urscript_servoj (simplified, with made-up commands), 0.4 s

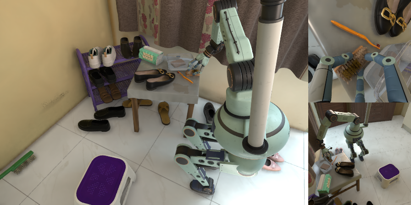R joints 72 58 89 63 54 -83, 258 -477 507, 50 21 -84, 71 -66 26, 36, tips 0 -27 146, 20 11 145, -24 16 146. Torso joints 16. Camera 109 763 1348, 24 -68 -69, -94 -34 1
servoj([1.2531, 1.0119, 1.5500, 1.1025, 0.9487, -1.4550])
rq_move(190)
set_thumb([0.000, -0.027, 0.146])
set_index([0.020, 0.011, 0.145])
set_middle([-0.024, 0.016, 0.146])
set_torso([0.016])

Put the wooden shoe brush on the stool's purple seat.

servoj([1.2529, 1.0129, 1.5489, 1.1012, 0.9485, -1.4533])
rq_move(227)
set_thumb([0.000, -0.007, 0.137])
set_index([0.005, 0.004, 0.137])
set_middle([0.000, -0.003, 0.131])
